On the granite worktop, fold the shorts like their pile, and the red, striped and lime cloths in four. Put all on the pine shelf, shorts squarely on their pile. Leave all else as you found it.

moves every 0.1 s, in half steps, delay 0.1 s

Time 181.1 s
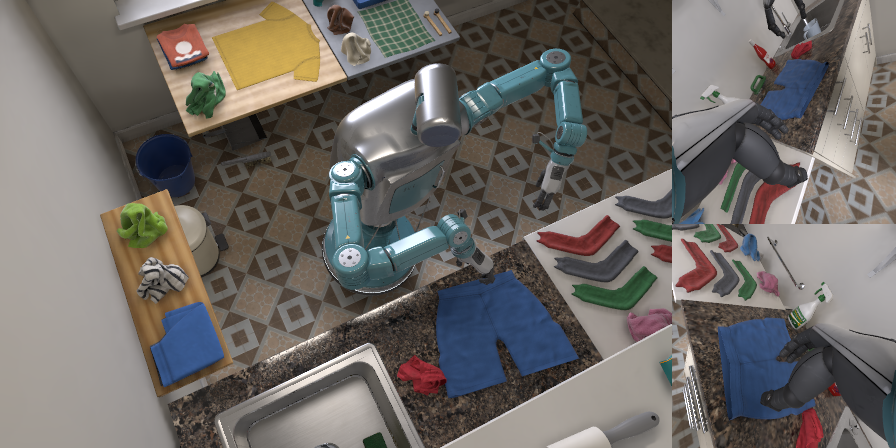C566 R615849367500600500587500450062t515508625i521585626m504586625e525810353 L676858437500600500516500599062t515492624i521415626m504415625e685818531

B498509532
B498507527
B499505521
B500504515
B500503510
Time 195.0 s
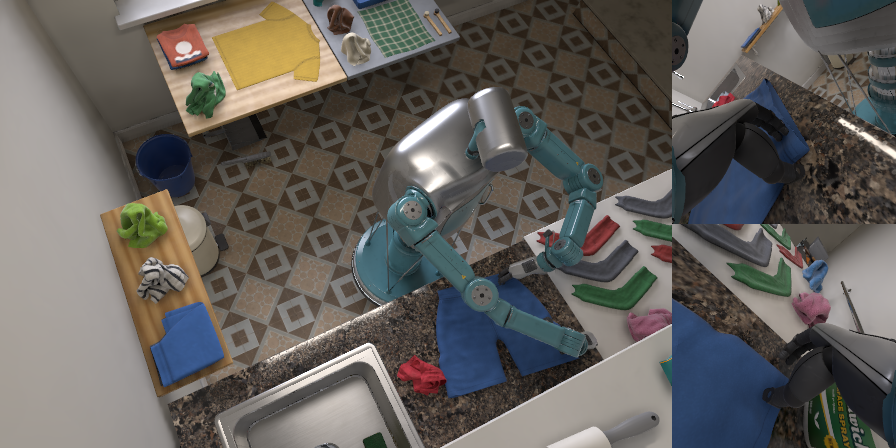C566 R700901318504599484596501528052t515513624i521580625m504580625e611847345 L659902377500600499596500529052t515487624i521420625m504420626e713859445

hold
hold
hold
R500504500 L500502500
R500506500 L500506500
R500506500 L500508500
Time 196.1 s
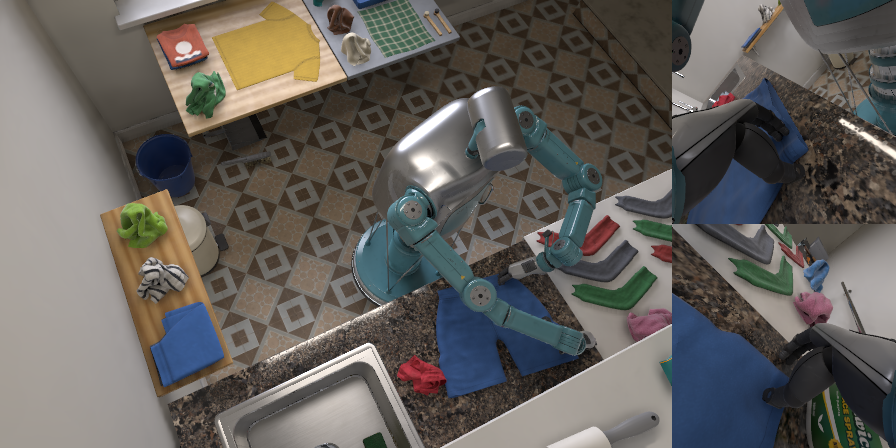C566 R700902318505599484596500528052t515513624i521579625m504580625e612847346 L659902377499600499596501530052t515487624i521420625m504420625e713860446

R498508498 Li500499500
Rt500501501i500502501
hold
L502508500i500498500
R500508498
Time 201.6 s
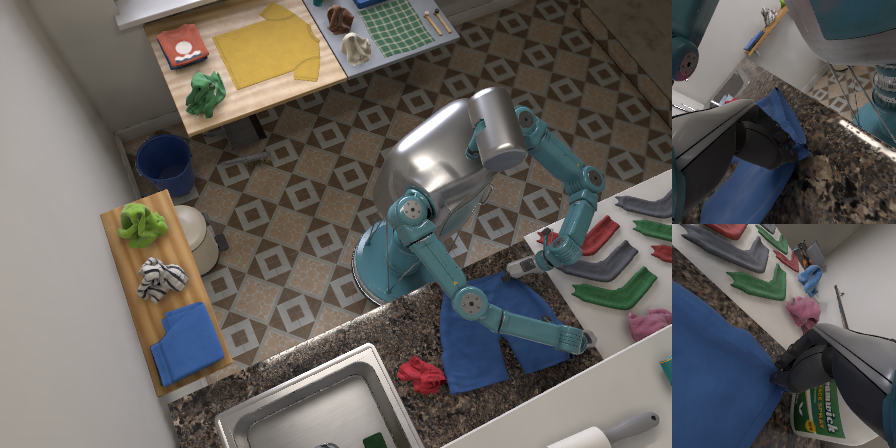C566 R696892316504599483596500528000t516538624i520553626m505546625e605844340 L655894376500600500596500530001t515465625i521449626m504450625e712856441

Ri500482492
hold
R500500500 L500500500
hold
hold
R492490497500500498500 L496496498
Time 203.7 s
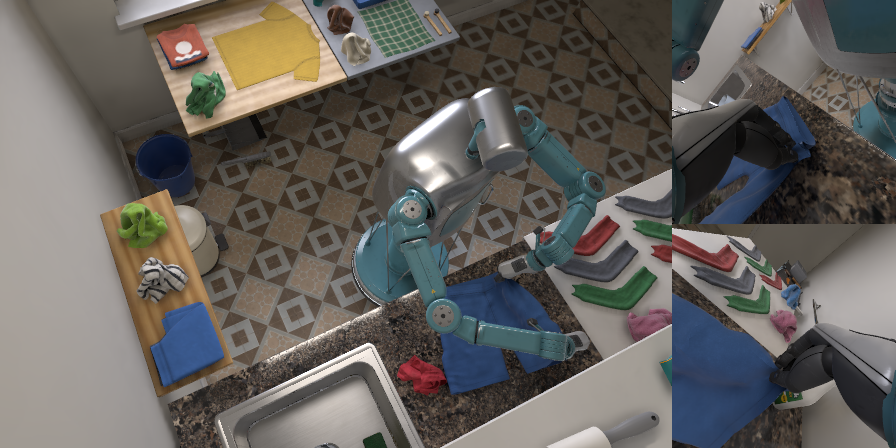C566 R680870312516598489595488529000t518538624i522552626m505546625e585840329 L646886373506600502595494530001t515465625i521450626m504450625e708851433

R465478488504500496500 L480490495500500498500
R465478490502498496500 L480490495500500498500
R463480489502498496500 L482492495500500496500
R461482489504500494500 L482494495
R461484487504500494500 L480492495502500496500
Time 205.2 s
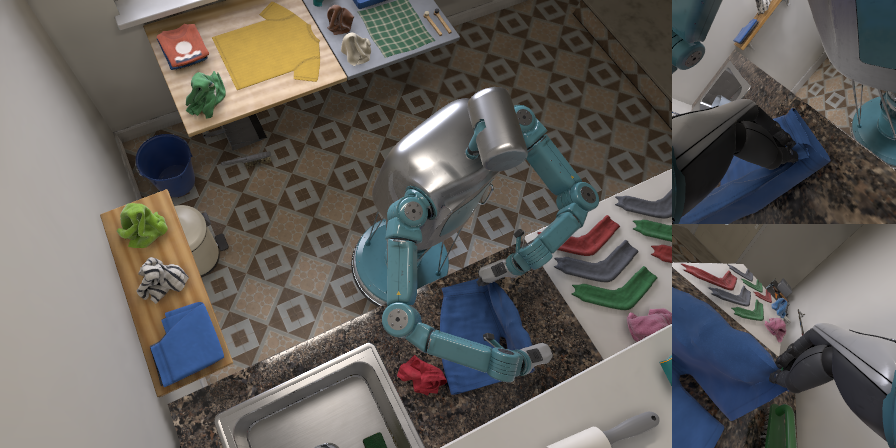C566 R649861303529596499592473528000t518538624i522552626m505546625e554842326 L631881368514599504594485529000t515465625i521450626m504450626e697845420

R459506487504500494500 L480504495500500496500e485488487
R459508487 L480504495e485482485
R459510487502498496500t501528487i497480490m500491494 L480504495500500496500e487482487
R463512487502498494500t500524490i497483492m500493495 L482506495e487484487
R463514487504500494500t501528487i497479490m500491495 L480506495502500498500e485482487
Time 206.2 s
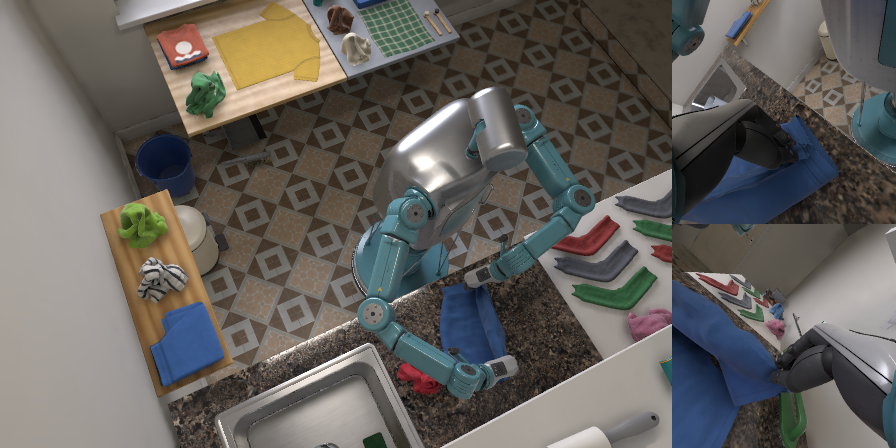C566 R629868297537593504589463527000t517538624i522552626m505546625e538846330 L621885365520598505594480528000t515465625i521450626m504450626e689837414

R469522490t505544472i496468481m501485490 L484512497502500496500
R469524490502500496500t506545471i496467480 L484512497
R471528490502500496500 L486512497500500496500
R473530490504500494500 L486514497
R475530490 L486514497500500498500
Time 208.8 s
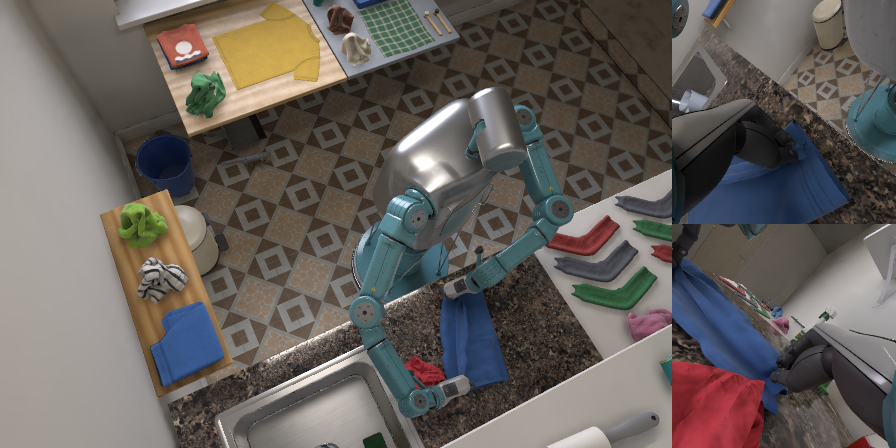C566 R609898290548587514583450525000t517539624i521552626m504545624e534858335 L611899363529595509591470527000t515465625i521450626m504450625e675843408

R492512495 L494508500
L498504502
hold
hold
hold
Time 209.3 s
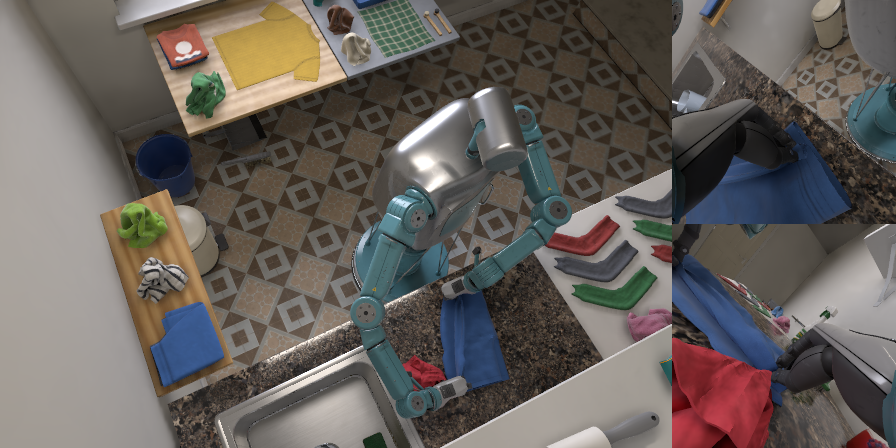C566 R608899290548587514583450525000t517539624i521552626m504545624e534857335 L610900363529595508591469527000t515465625i521450626m504450625e674843408

R500500500 L500500500500500500500
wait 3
R498500496t505543473i496469481m502488491 Lt507450470i495532480m501516490
R496500496500500502500t502526487i498484491m501500497 L502502502502498500500t504468485i498515492m500504495
Rt499498498i499507499m500515500 Lt501497497i500491500m500487499
Rt498483500i499518499m500520501 Lt500512499i500480501m500484500
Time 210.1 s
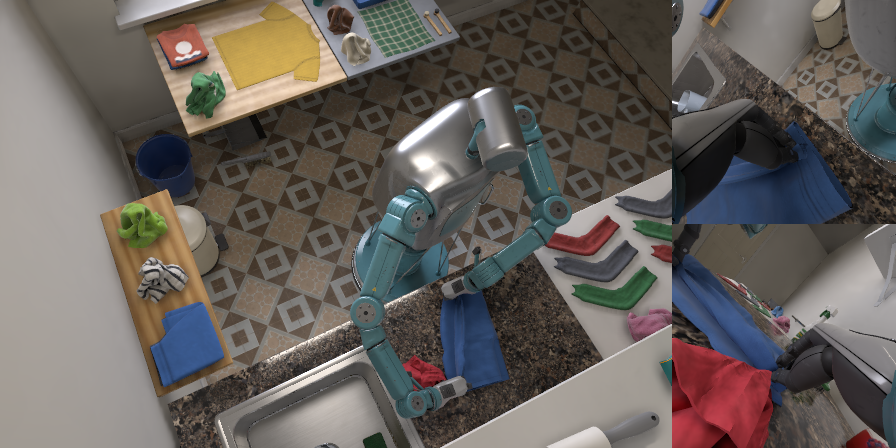C566 R607899290547587514583451525000t518540623i523554626m504548624e534857335 L610900363529595509591469527002t515464625i521448626m504448625e674843408

R500500498500500502500t497479501i498518499m500521501 Lt501516500i500480499m500481501
Rm500515501 Lt500516501
R500498500500500502500t499494501i500504500m500507501 Lt500506500m500495500
R500498500500500502500t500500501m500502501 Lt500501500
R500498500500500504500i500498500m500499500 Lt500498500m500501500
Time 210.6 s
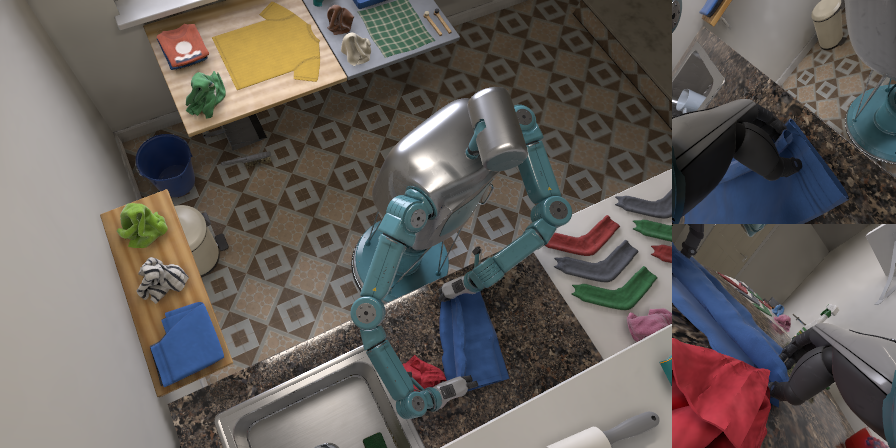C566 R607899289546588514584452525036t515522624i521572625m504572625e534857335 L610900363529595509591469527036t515479624i521428625m504428625e674843408

R500500500 Lm500501500
R496498498498500504500 L498500500t500499500
R494498498497500508500 L496500500500500502500
R494496496497500510500 L496500500500500504500i500500501
R494498496497500510500 L496498500500500506500
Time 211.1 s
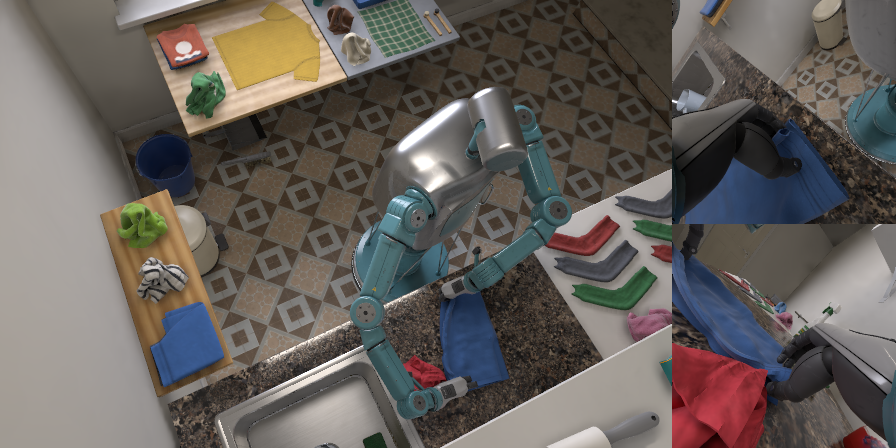C566 R607899289543590513586455525033t515523625i521571625m504571625e534856335 L610900363529595509591470527034t515477624i521428625m504428625e674843408

R494498496497500510500 L496498498498500506500
R494496496497500510500 L496498498498500506500
R494496498497500510500 L496500500
R494496498497500508500 L496500500500500504500i500501500
R496498498
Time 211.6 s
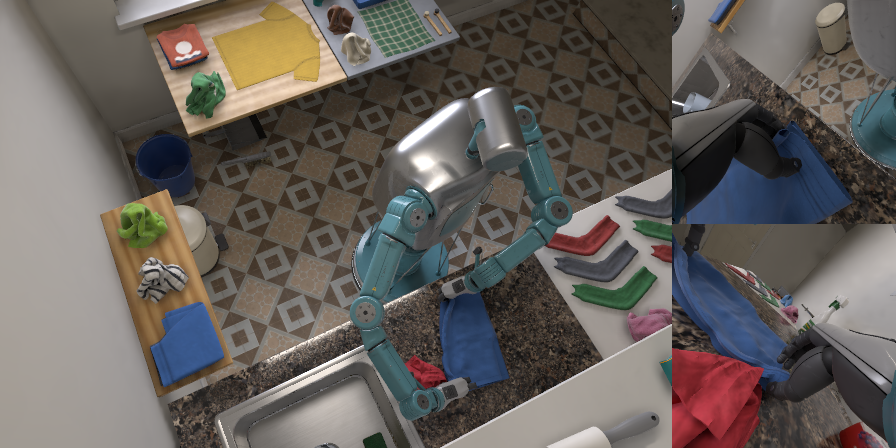C566 R605898288535593511590464526033t515523625i521571625m504571625e534853334 L609900362525597508593474528034t515477624i521428626m504429625e675844409

hold
hold
hold
R492496495498500504500t500495499i500505500m500505500 L488496497498500502500t500506500i500494500m500495500
R485492491497500508500t500489499i500511500m500511500 L476490494498500506500t500509500i500491500m500491500
R481486489497500510500t500489500i500511500m500511500 L472484492497502508500t500508500i500491500
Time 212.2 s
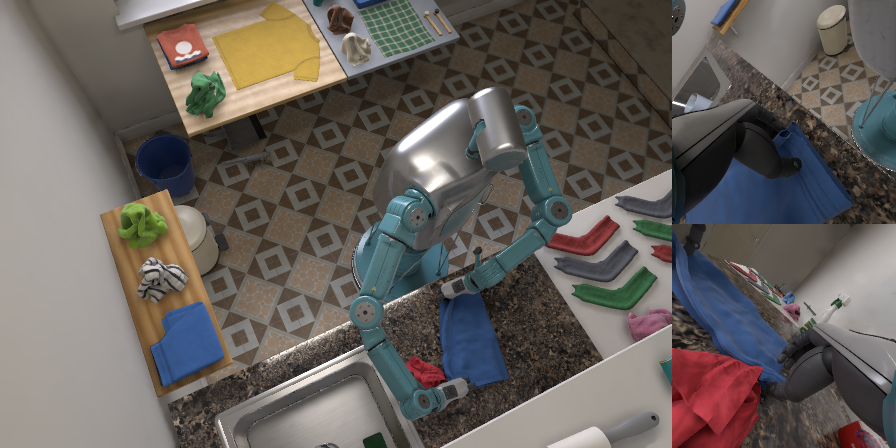C566 R603897287531595509591467527038t515520624i521574625m504574625e533852334 L607899362522597507593477528039t515480624i521426626m504426625e674845408

R483480489497500510500 L476482492497500508500
R485472491497502510500 L486474495495498508500i500498500
R486466495497504510500 L494466498495496510500
R488456499497508512500 L504458498495494510500
R490448503497510512500 L508452501497492510500e530470504
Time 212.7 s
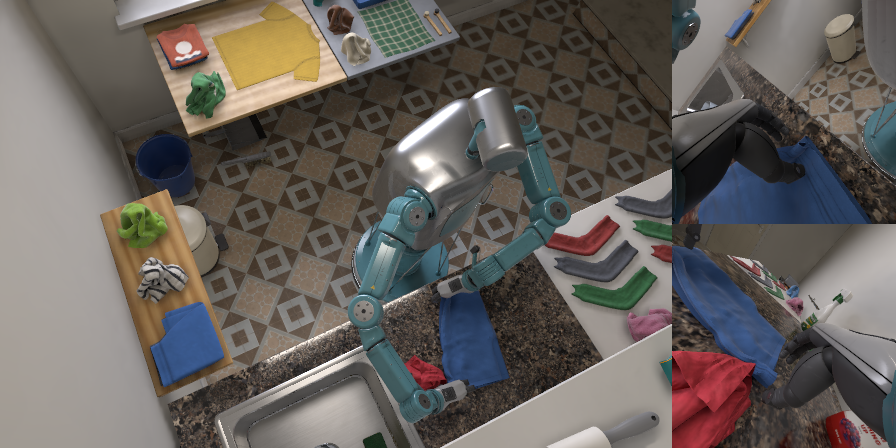C566 R599891285523597507594476525057t515511625i521583625m504583625e531847333 L603893361515599504594485530052t515486624i521419626m504420625e675844408

R490446505497512510500 L510450501497488510500e532456504
R489452507497514508500 L514454501497484508500e534462508
R489464509499520508500 L518464501498478506500
R489478511502526506500 L526476502498472504500
R489486515502528506500 L538484505498468504500
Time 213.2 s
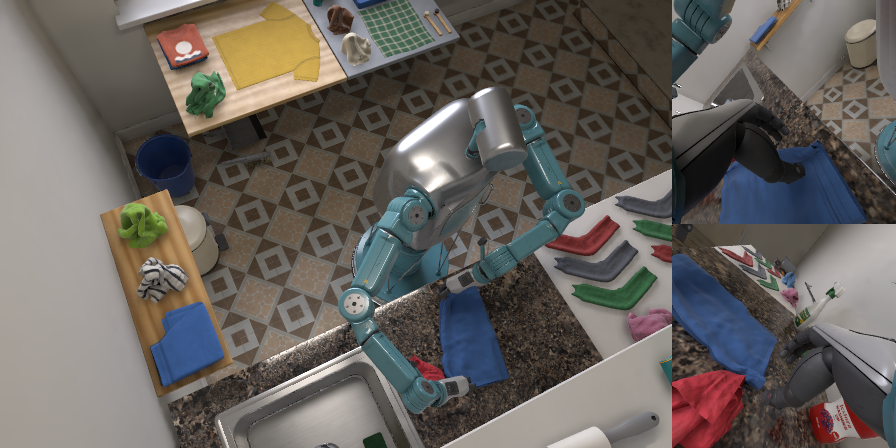C566 R596879286515599502598485512057t515511625i521583625m504583625e522840336 L606882361507600503590492544052t515486624i521419626m504420625e684836411

R487488519502530506500 L550484507498466504500
R484486525502530506500 L562484508498468502500
R482486531502530506500 L572484509498468502500
R480486535502528506500 L581484511498468502500
R478488537502528506500 L589484512498468502500
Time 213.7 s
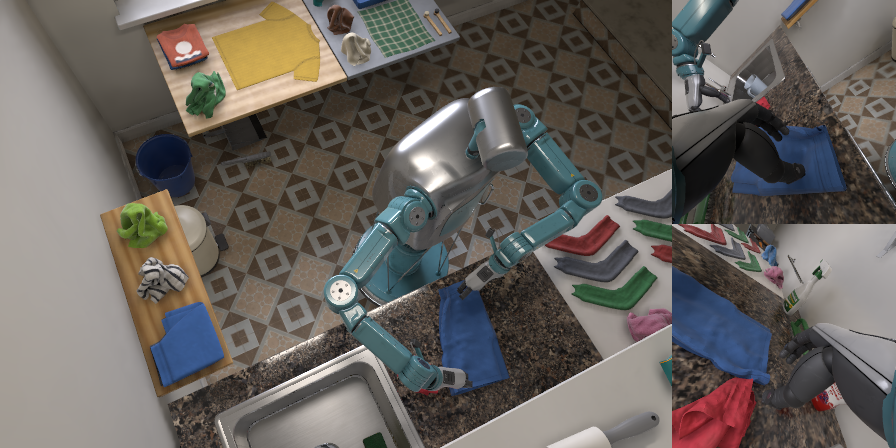C566 R591876293509600500598491485057t515511625i521583625m504583625e511831344 L621878363504600502573496568052t515486624i521419626m504420625e699833419

R477488539502528506500 L595486512498470502500e564486556
R477488541502526506500 L595486512498470502500e558498558
R477490541502524504500 L595488512498472502500e554506560
R477490539502524504500 L595488514500474502500
R477490539502524506500e478468537 L595488512500474502500
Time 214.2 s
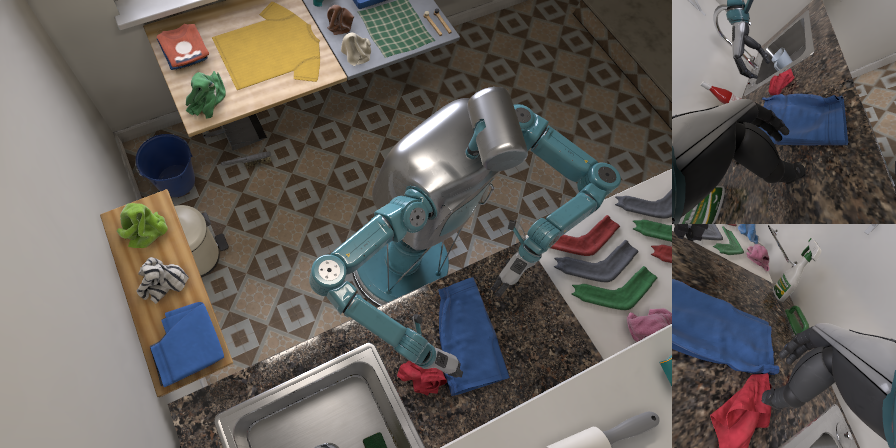C566 R585873303504600499593495462057t515511625i521583625m504583625e503819354 L645874366501600501553499585052t515486624i521419626m504420625e714833435

R477490539502522506500 L595486512500474500500
R477490539502522504500 L593488512498476500500
R480492537502520504500 L587488512498478502500
R488496523502514504500 L558494508500484502500
R495498508 L522498503
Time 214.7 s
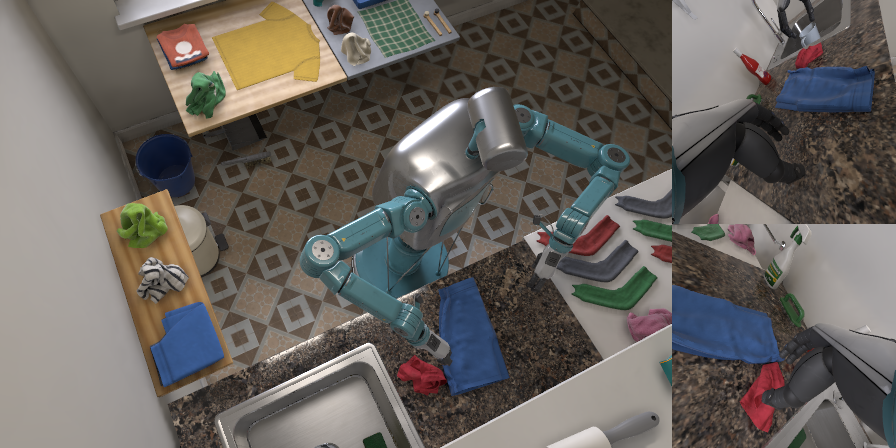C566 R580871312500600500584500445057t515511625i521583625m504583625e499811363 L669871369499600499533501594052t515486624i521419626m504420625e722832449

R498500498500500500500
hold
hold
B499499496
B497495485
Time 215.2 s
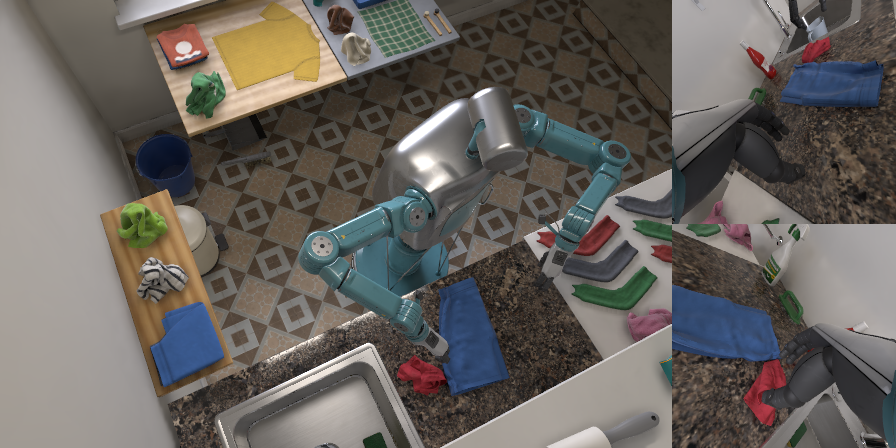C566 R579870313499600500583500444057t515511625i521583625m504583625e498811363 L670871369499600500532500595052t515486624i521419626m504420625e722832449

B494490469
R496502500 B491485454
B488482442
B486480434
B485479431
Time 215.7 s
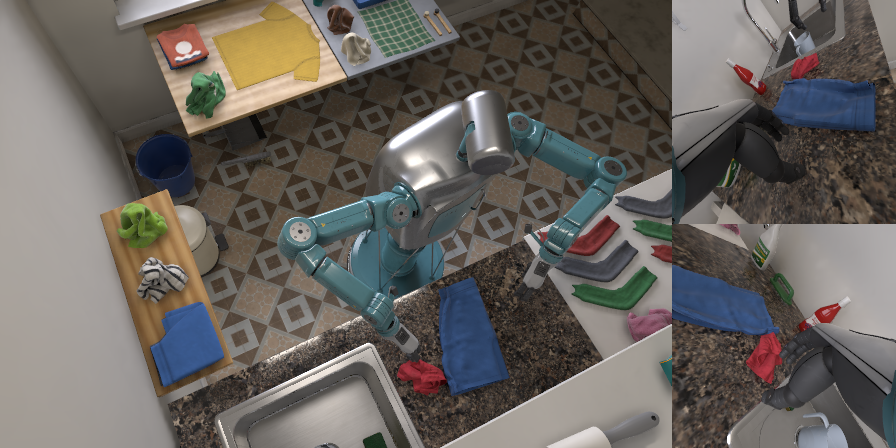C566 R550871316499600500573500432057t515511625i521583625m504583625e474811381 L648871358499600500546500589052t515486624i521419626m504420625e710832426

B485478432
B486480437
B489483445
B492487458
B495492473
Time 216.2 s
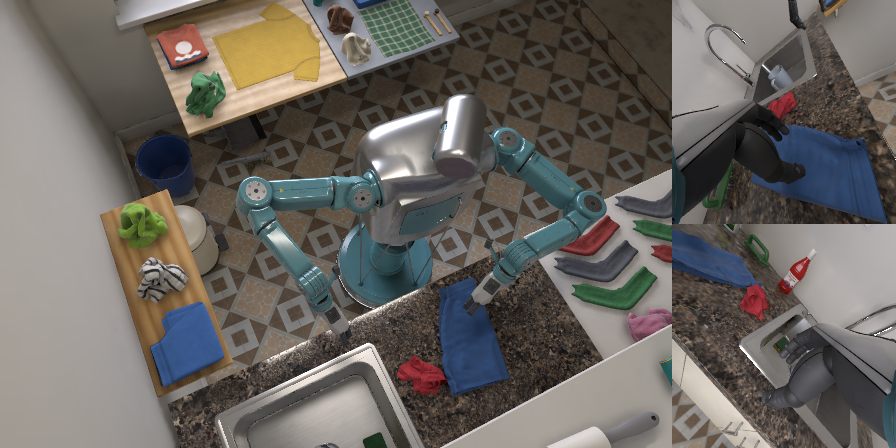C566 R506871330500600500556500417057t515511625i521583625m504583625e450811409 L611871348500600500566500575052t515486624i521419626m504420625e689832401

B497497489
hold
hold
hold
hold
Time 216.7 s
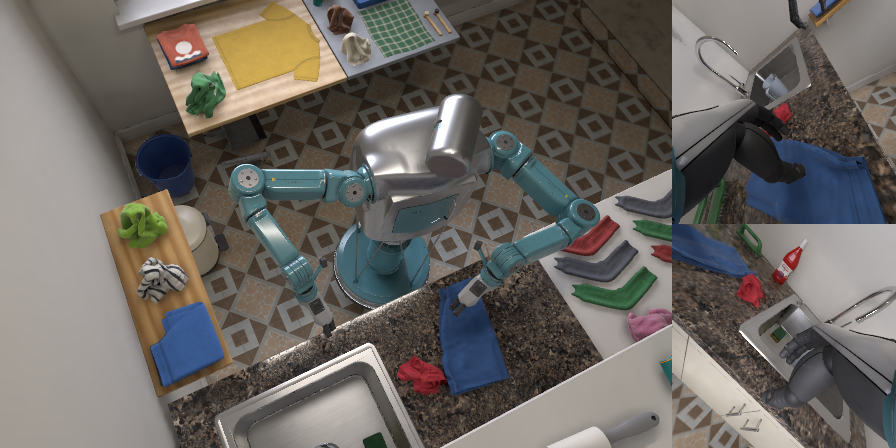C566 R501871333499600500553500415057t515511625i521583625m504583625e448811412 L607871348499600500568500573052t515486624i521419626m504420625e687832399

hold
hold
hold
R531500486t500503500i500499500 L511516517502508498500t500497500i500502500m500501500
R560500474t501513499i500493500m500496500 L522532534502516496500t501487498i500508499m500504499
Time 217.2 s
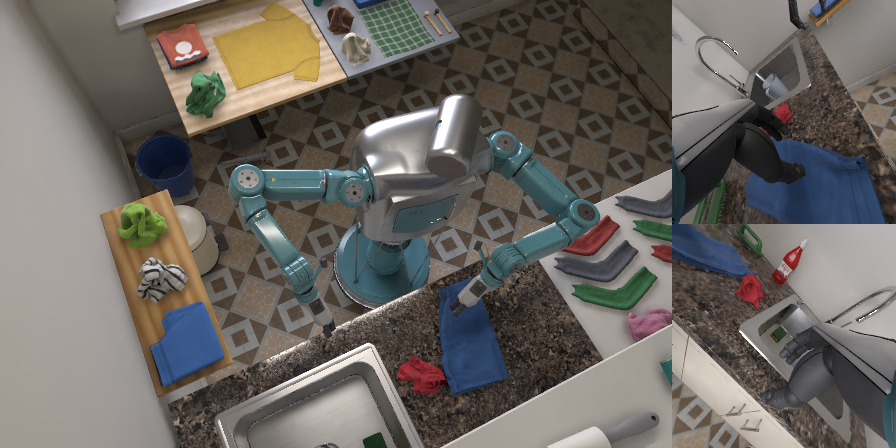C566 R503871332500600500553500415056t515511625i521582625m504583625e448812410 L607871349500600501570500572051t515486624i521420626m504420625e688833400

R578500467t500504500i500498500m500498500 L527542540502518496500t500496500i500502500m500501500
R578500467t501509499i500494500m500496500 L527542540502520496500t501487498i500508499m500506499
R576500467t500496500i500500501m500498500 L525540540504522496500t499506501i500498500m500500501
R574500467500502500500 L525542540504522494500
R576498467i500502500 L524542538504524494500t499508501
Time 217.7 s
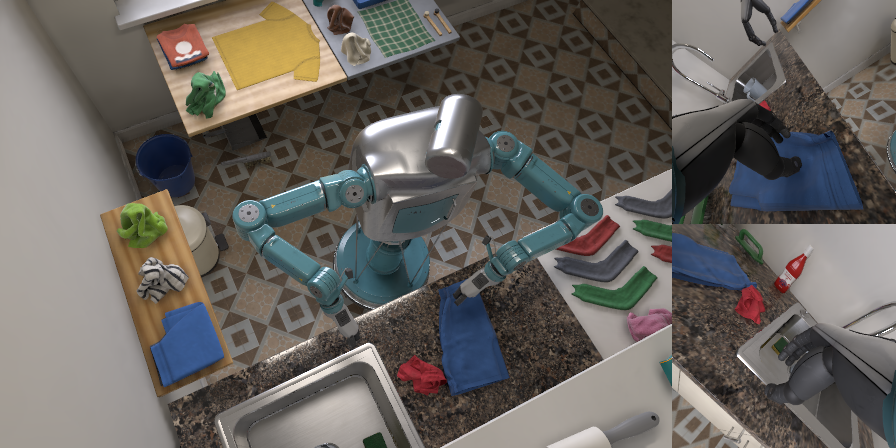C566 R521871325500600500553500415045t515518624i521578626m504579625e451827392 L614881358504600502580496560039t515479624i521425625m504424625e694837406

R576500467 L520542535504526494500m500499500
R570500471 L512540527504526494500
R560500474 L507538518504522494500
R549500479498500498500 L501534510502514494500
R541502483 L498534506502508496500
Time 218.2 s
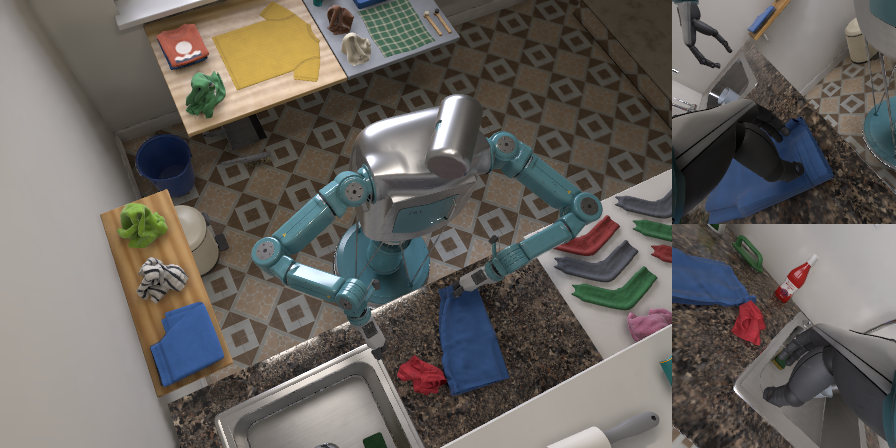C566 R540871316500600500552500415049t515515624i521579625m504579625e467847370 L617892366510599504591489541046t515484624i521423625m504422626e696842410

R537500484 L498532504502506498500
R537500484 L498532504500504498500
R539500483e536504470 L498526504500504496500
R537500482 L498518504502504496500
R533500484 L496508500
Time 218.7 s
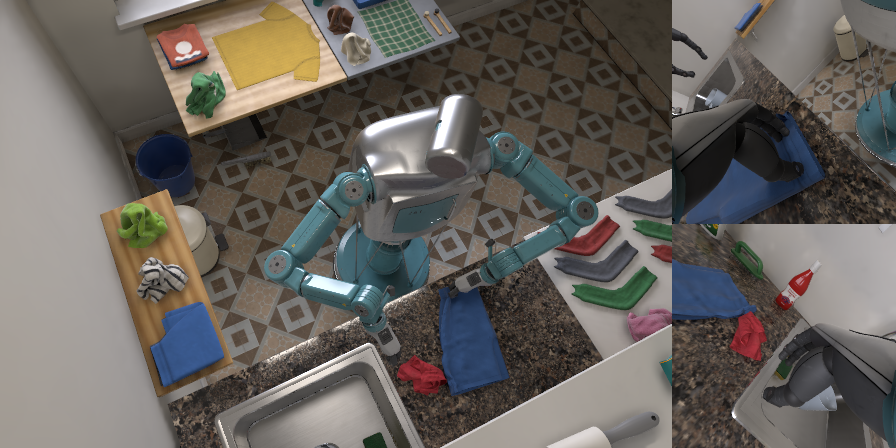C566 R550870312500600500552500415049t515515624i521579625m504579625e476849363 L617899367513599505592486536046t515484624i521423625m504422626e694845409

R531500486500500500500 L494504500500502500500
R529500486 L492502497
R529500486 L488502497e493494489
R529500486 L484500495
R527500484 L482500493
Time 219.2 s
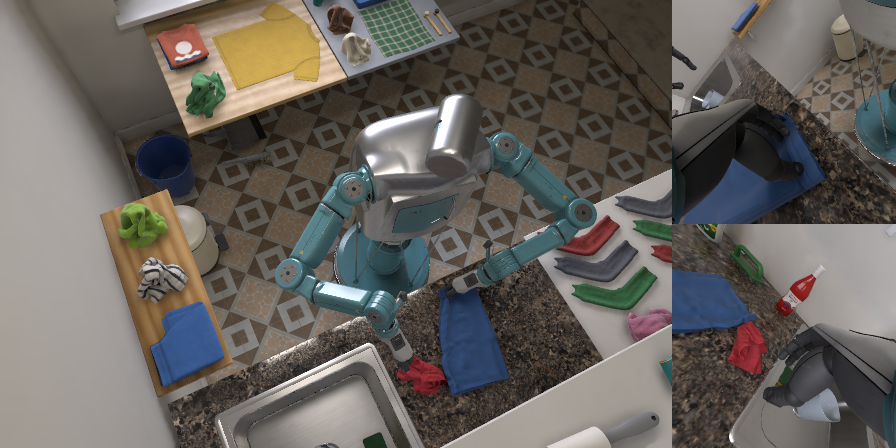C566 R557871308500600500552500415049t515515624i521579625m504579625e484850358 L614900366513599505592486536046t515484624i521423625m504422625e693845407

R529500484 L480500493
R529500486 L480500493
R527500486 L482500493
R527500486 L484500495
R529500486 L484502495i500499501
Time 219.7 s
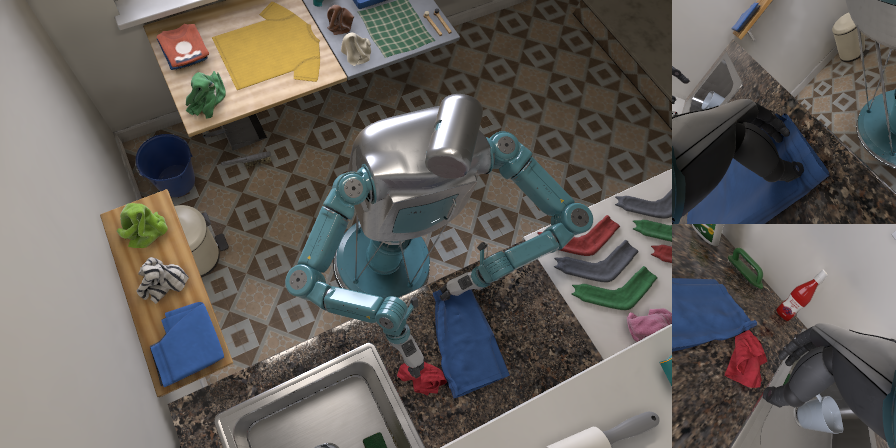C566 R565871305500600500552500415049t515515624i521579625m504579625e491851354 L610900364513599505592486536046t515484624i521423625m504422625e689845403

R529502486 L484502495
R529502486 L484502495
R529502484 L484500495i500499500
R527502484 L484502493
R529504486 L484502493
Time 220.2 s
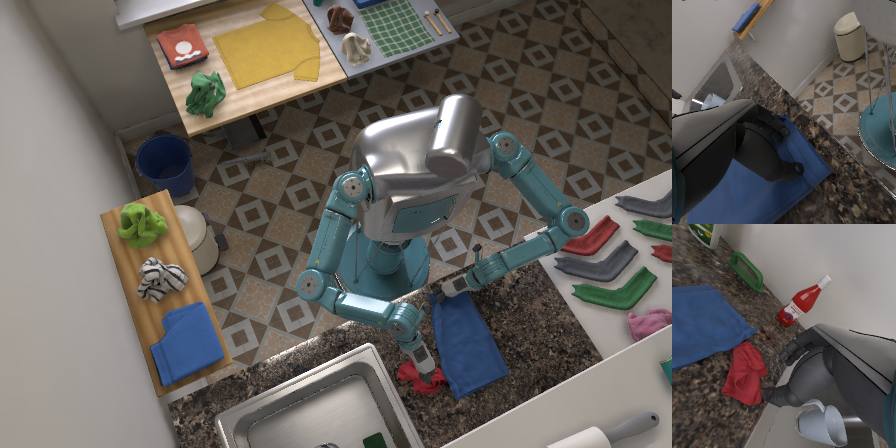C566 R572871301500600500552500415049t515515624i521579625m504579625e499851351 L606900363513599505592486536046t515484624i521423626m504422625e686846400

R529504486 L482502495
R527504486 L484500495
R517502491
L496502498
Li500499499m500500499
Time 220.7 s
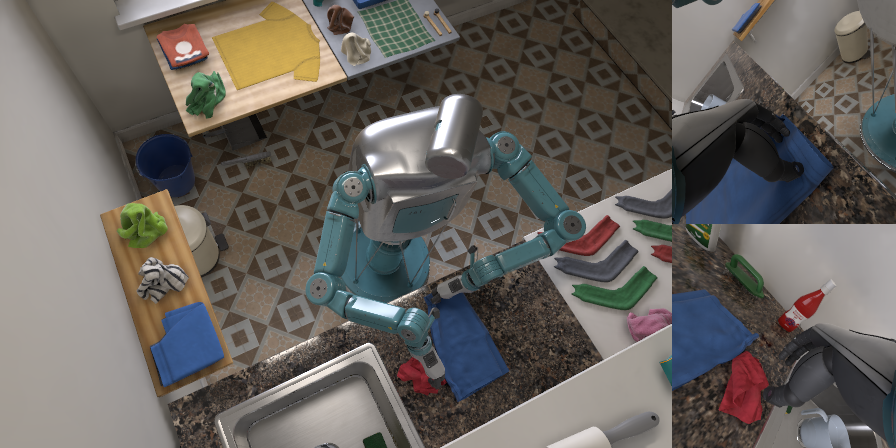C566 R577872298500600500552500415049t515515624i521579625m504579625e504851349 L603900362513599505592486536046t515484624i521422626m504423625e684846398

hold
L500500500
R504502498 L500492498500496500500t500501500i500497500m501498500
R514504495 L501470492498486502500m501497501
R525506492 L501454484498478504500m500498501
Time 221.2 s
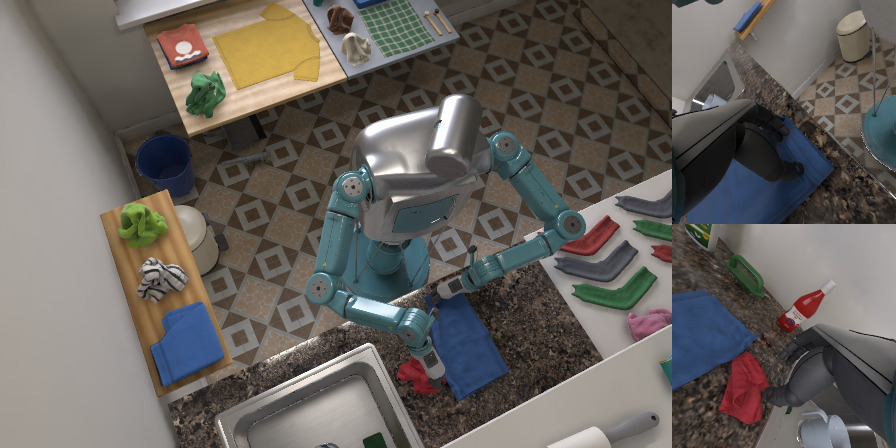C566 R578872298500600500552500415049t515515624i521579625m504579625e505851349 L603898361512599505591487539048t515484624i521420625m505421625e684845398

R531508490 L505452478498476506500i500500501
R531508490502502500500 L512460477500474506500i500501500
R525506492 L518470475500470504500m500501500
R518504493502502498500 L524478472500468504500i500501500
R518504493502502498500 L530480464500466504500
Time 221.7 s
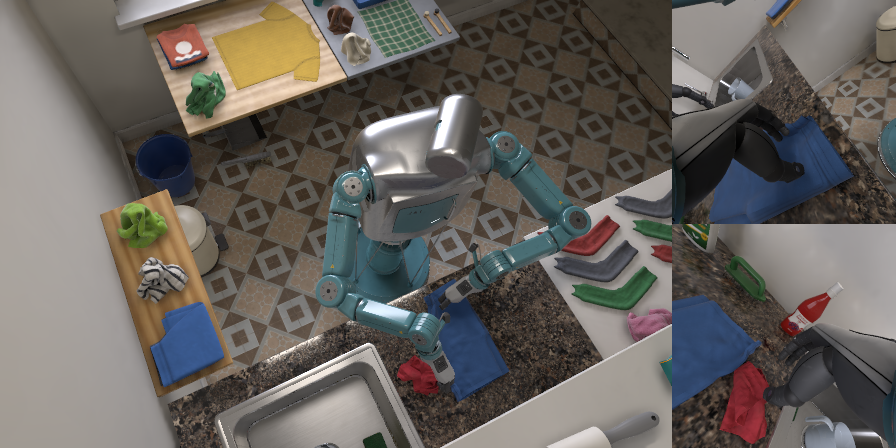C566 R585874296500600501551501414049t515515624i521579625m504579625e512851348 L606888355506600507579491561049t515485624i521421625m504421625e686842399

R519504491504502498500 L539480456500466504500
R523504491504502498500 L545478449500466504500e512482507
R523506491 L552480443500466504500
R523506491502502498500 L554480441500466504500
R523506489502502496500 L554480439500466502500
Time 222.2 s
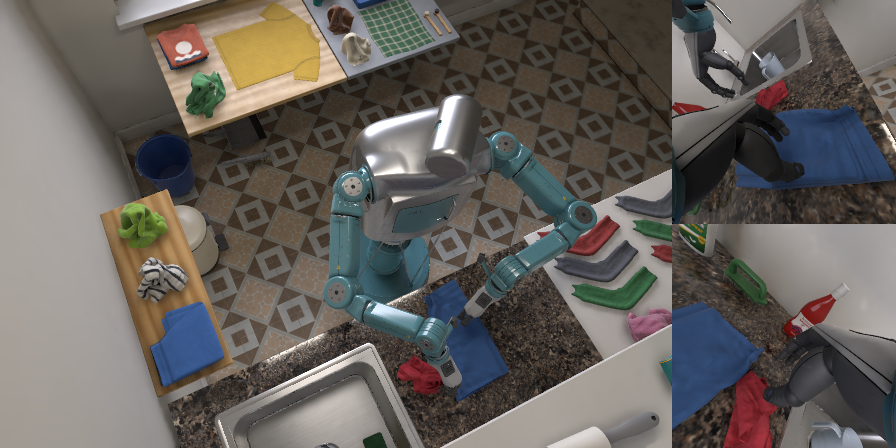C566 R591875293502600505550503413049t515515624i521579625m504579625e518850347 L618883342500600508557493582048t515485624i521421625m504421625e689839402

R523508489504502496500 L554480437500466502500
R523508489 L552482437500466504500
R523508491502502498500 L548486439500466504500
R521508491502502498500 L542488443500466504500
R518510493504502498500 L534492448500466504500
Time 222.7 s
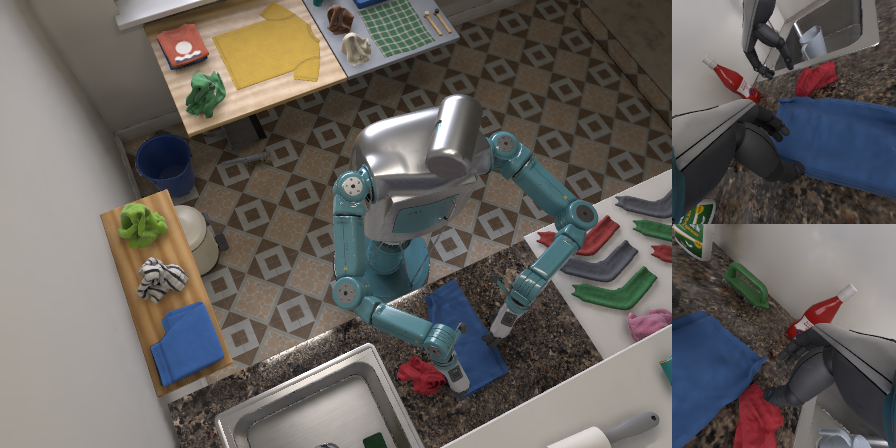C566 R596877291504600507548504413049t515515624i521579625m504579625e523850347 L629879327495600508533494594048t515485624i521421625m504421625e689837401

R520510493502502498500 L529496450500468502500e485490485
R522514493502502498500 L528500446500474502500e479490481
R525518492502502498500 L524506439498478502500
R527524492500502498500 L522514435498480502500
R527528492500502498500 L520524437500482502500
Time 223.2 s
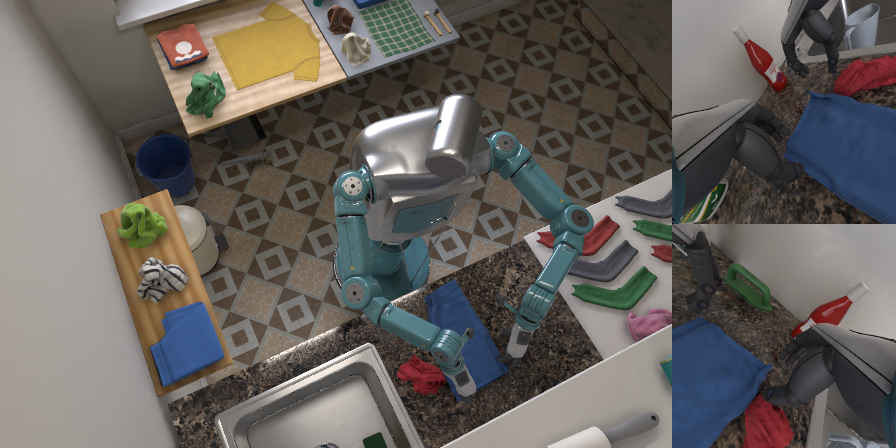C566 R602880289506599510547506412049t515515624i521579625m504579625e529849347 L636879313491599506509495599048t515485624i521421625m504421625e684836396

R524532494500502496500 L516532439500482502500
R522536493500504496500 L510540443498480502500
R520538495 L501546448498480502500
R518532497500502498500 L497544462498484502500
R510518499 L497528480
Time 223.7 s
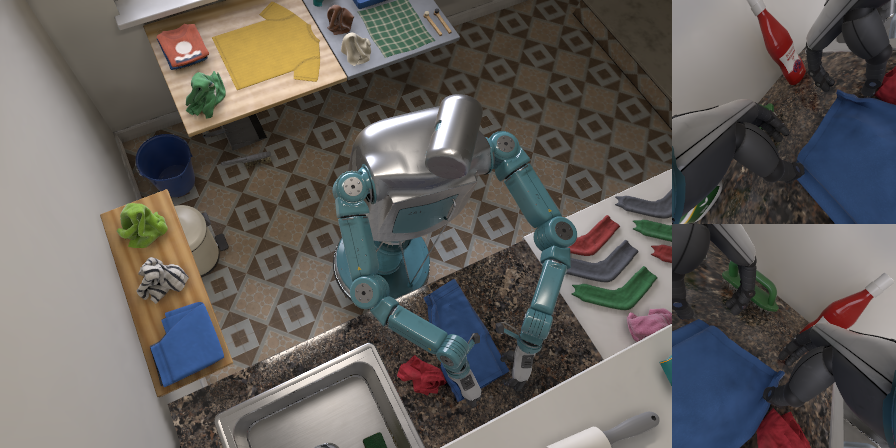C566 R608890288508599510545505411049t515515624i521579625m504579625e537852349 L639890297487599504491494599048t515485624i521421625m504421625e670840388

hold
hold
R507506490500490500500 L494506504500488500500
R513514481500480500500 L491514507500476500500
R515518479500474500500 L491520507500470498500
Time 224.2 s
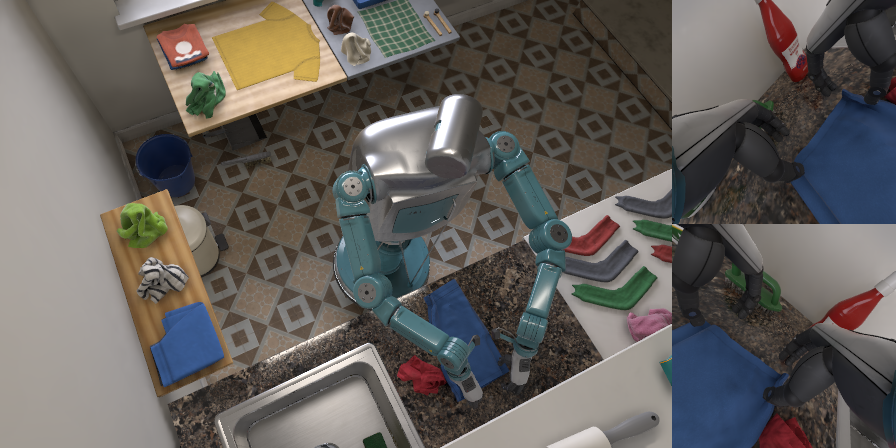C566 R610892286508599511551505414049t515515624i521579625m504579625e540851350 L638892297487599503482495598048t515485624i521421625m504421625e669841387

R511520485500476500500 L496522506500470498500e492502497
R507524492500484500500 L496524504500480500500e492504497
R502526498 L498526502e496508500
R500528500500498500500 L500530500500498500500
R500528500 L500528500
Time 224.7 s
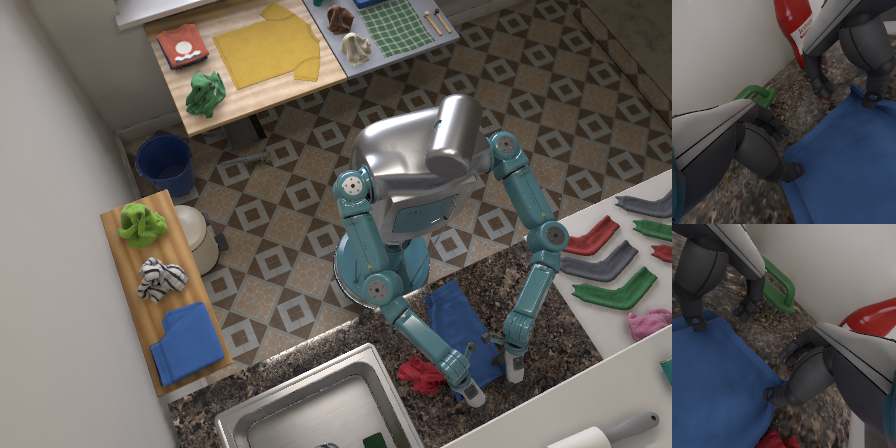C566 R611898284506599512561506421049t515515624i521579625m504579625e546850351 L637898298487599501467495594048t515485624i521421625m504421625e667843387

R500518500 L500518500
hold
hold
R500500500
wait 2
R500502500 L498502500
R500504500 L498504500
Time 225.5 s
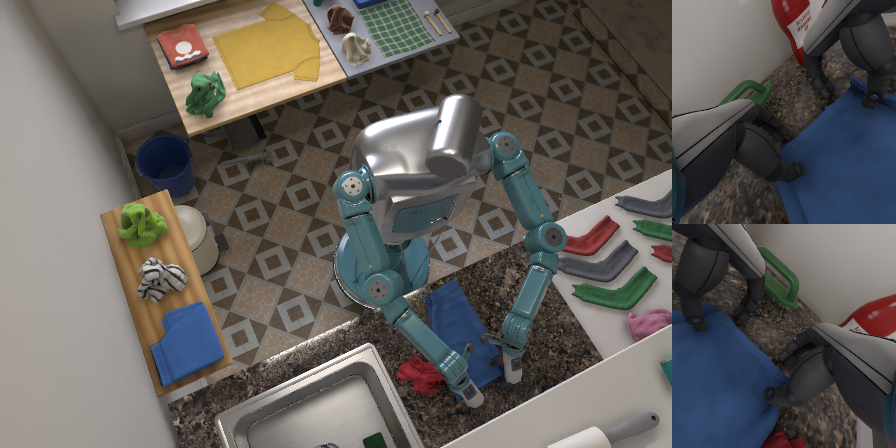C566 R612901284506599512561506421049t515515624i521579625m504579625e546850352 L637901298487599501467495594048t515485624i521421625m504421625e667844387

hold
R500502500 L500502500
R500502500 L500504500
R500504500
L500506500
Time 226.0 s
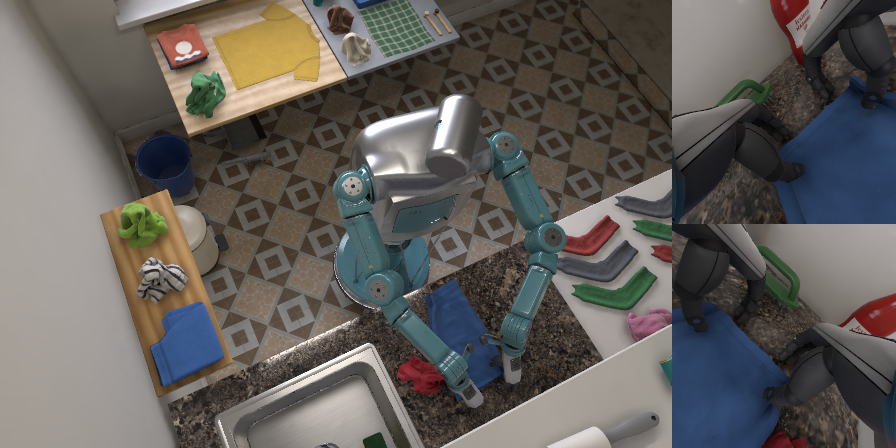C566 R611902284506599512561506421049t515515624i521579625m504579625e546851352 L637902298487599501467495594048t515485624i521421625m504421625e666845387

R502502502 L500506500
R502504502 L500508500
R500504500 Lt501501500
hold
Rm500501500 Lm500499501
Lm499499501
Lm499498501
Rt500503500i500497500m500498501 Lt500497500i500503500m500502501
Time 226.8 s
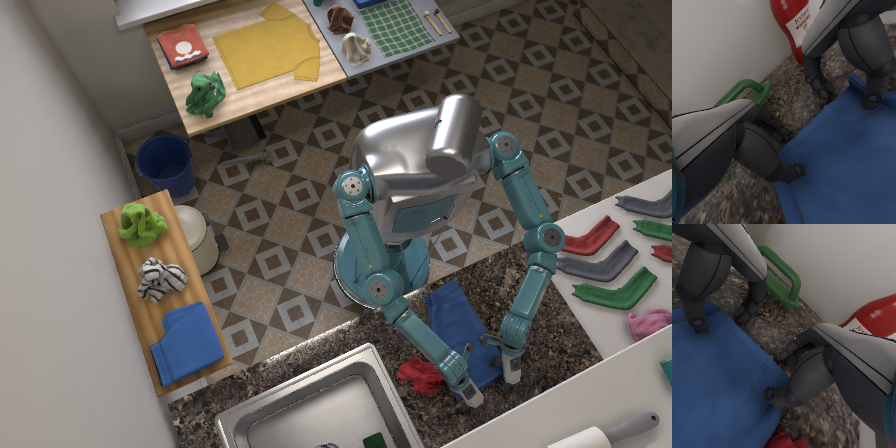C566 R612902284506599511561505421049t515515624i521579625m504578625e546851352 L637902298487599500468496594049t515486624i521421625m504422625e666845387

R498504502498500498500t500505500i500495500m500496501 L500506504t500495500i500505500m500504500
R496504504496500498500t500505500i500495500 L498506506500498500500t500495500i500505500m500505500
R496504504496502496500t500504500i500495500m500495500 L498506506498498500500t500495500i500505500m500505500
R496502504496502496500t500504500i500495500m500495500 L498506506t500496500i500505500m500504500
R496502504t500504500i500495500m500495500 L500506506498500500500t500496500i500505500m500504500
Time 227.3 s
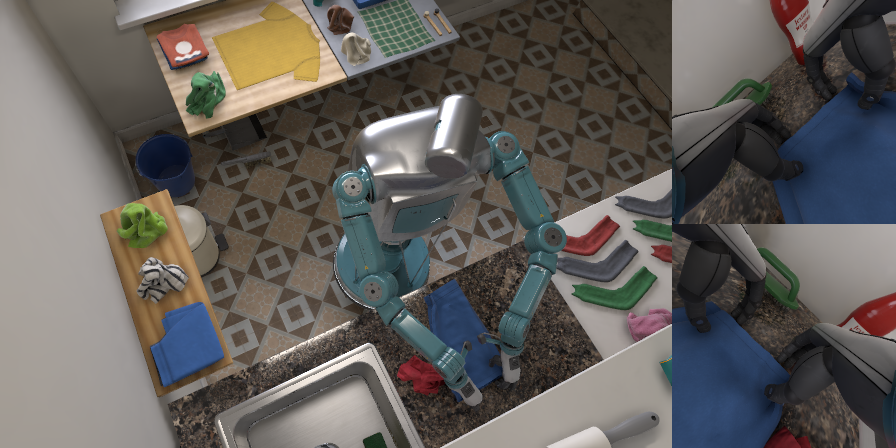C566 R611902285509599508560501420037t515520624i521572625m504573625e541855351 L636902299487599499467497594038t514480624i521429625m504428625e667846388

R496504504t500504500i500495500m500495500 L500506506t501496500i500505500m500505500
R498504504t500504500i500495500m500495500 Lt501495500i500505500
R498504502t500504500i500495500m500495500 L500508504i500505500m500504500
R498506502t500504500i500495500m500495500 L500508504t500495500i500505500m500505500
R498506502t500504500i500494500m500494500 L500508504t500495500i500506500
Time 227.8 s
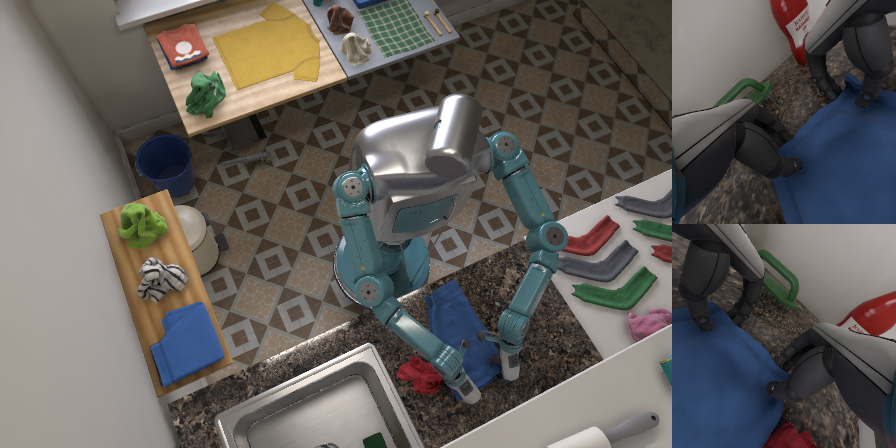C566 R611902286510599508560501420025t515524624i521564626m504565626e539856351 L636902300487599498467498594026t515476625i521436626m504434625e669846388

R496506502t500505500i500494500m500494500 L498508504t500495500i500506500m500505500
R496506502t500505500i500494500m500494500 L500508504t500494500i500506500m500505500
R496508504t500505500i500494500m500494500 L500508504t501494500i500506500m500505500
Rt500506500i500493500m500494500 L500510504t501494500i500507500m500505500
R496508504t500506500i500493499m500493499 L500510504t500493500i500507500m500505500
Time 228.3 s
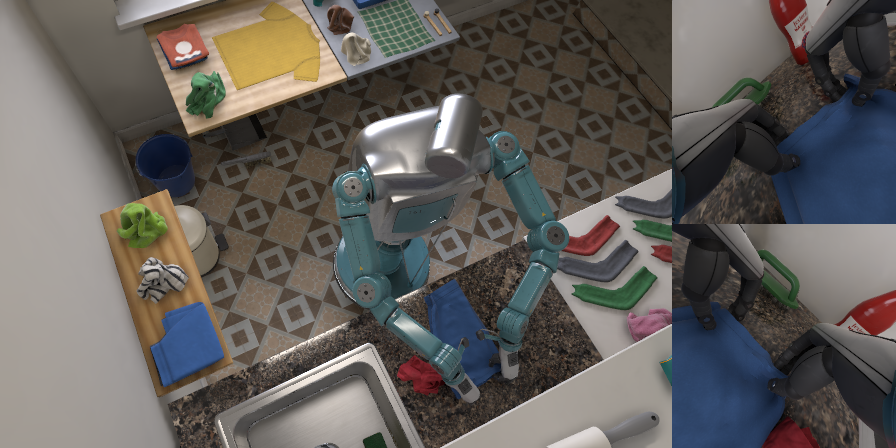C566 R610902287510599508560500420014t515529625i521557626m504558626e538857351 L636902301487599498467498594015t515471625i521443626m504440626e669846389

Rt500507500i500492499m500493499 L500510504t500497500i500508499m500506500
R496508502t500507499i500492498m500493499 L500510506t500498499i500508498m500507499
R496510502t500503499m500493499 Lm500507499
R496510502t501513496i499492497m500494497 L502510504i500502499m500507499
Rt503532487i498481491m501489493 Lm500507499
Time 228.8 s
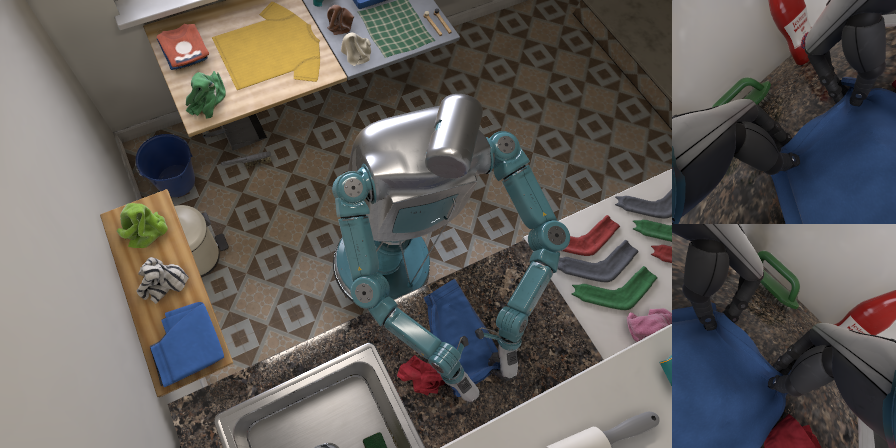C566 R610902288510599508561500420006t515531625i521551626m504552627e536858351 L635902302487599498467498594008t515471625i522451625m504447627e670846389

Rt506547475i496471483m501484489 L502510502502500498500t501495499i499503499m500503498
R496508500t507550470i497468480m501482489 Lt502477493i498513494m501508495
L502510502t505460483i496524487m501513492
Lt507450472i496532480m502517490
Ri496467480 Li496532479
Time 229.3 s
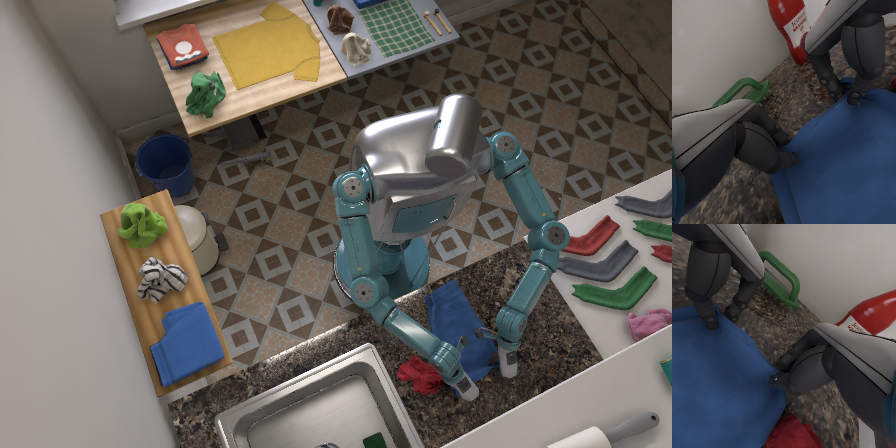C566 R609902288510599508561500420002t516534624i521551626m505550625e536858351 L635902302488599498467498594002t514468625i521453625m507451625e670846389

Rt507549471
Rm501483490 Lt508452472m501516491
R496504500i496466479 L504506504t508452472
R494496502498500500500t507549470i495466479m501482490 L502498506498500498500
R494488506496500500500 L499490510496500498500m502516490
